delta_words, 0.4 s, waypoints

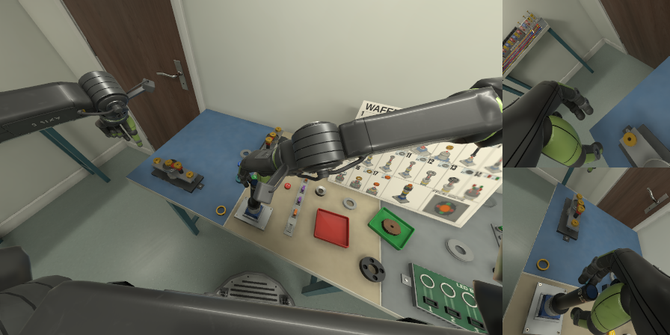R 11 371 240, 0 100 -1, -74 1 67, 34, tips 15 22 124, 24 71 125, 6 71 125, -10 40 66, -22 39 60. L -389 371 425, 0 100 0, 81 0 -59, 41, tips 15 -19 124, 24 -74 125, 6 -75 125, -10 -40 66, -22 -39 60. Base. Head 6 50. Camera 545, 0 77 64, 100 0 0

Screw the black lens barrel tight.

R down 1 close 10t500504500i500494500m500494500r500500500l500500500 L right 0 close 1t500500500i500499500m500499501r500500500l500499499 B500500500
